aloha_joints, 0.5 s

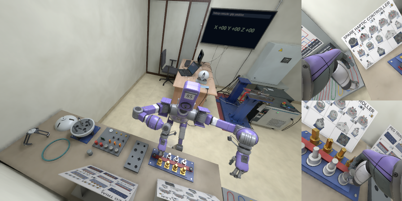R joints 142 46 -95 130 65 -84 86, 493 -99 81, 0 1 -100, 100 0 0, 18, tips 15 30 124, 24 63 125, 6 64 125, -10 43 56. L joints 150 71 -78 100 86 -90 28, 530 354 243, 0 0 -100, -100 0 0, 50, tips 15 -14 124, 24 -80 125, 6 -79 125, -10 -40 66. Torso joints 255. Base. Camera 961 -102 1000, -75 -21 -63, -31 95 6
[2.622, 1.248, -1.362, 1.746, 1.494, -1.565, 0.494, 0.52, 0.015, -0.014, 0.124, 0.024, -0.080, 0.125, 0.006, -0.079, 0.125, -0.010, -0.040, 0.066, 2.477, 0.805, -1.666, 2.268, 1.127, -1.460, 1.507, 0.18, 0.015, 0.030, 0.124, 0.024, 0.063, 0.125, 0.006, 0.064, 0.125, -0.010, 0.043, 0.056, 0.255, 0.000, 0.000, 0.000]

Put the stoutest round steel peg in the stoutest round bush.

[2.622, 1.247, -1.362, 1.746, 1.494, -1.565, 0.494, 0.52, 0.015, -0.014, 0.124, 0.024, -0.080, 0.125, 0.006, -0.080, 0.125, -0.010, -0.040, 0.066, 2.475, 0.806, -1.668, 2.271, 1.124, -1.465, 1.516, 0.30, 0.014, 0.023, 0.124, 0.024, 0.071, 0.125, 0.006, 0.070, 0.125, -0.010, 0.042, 0.057, 0.255, 0.000, 0.000, 0.000]
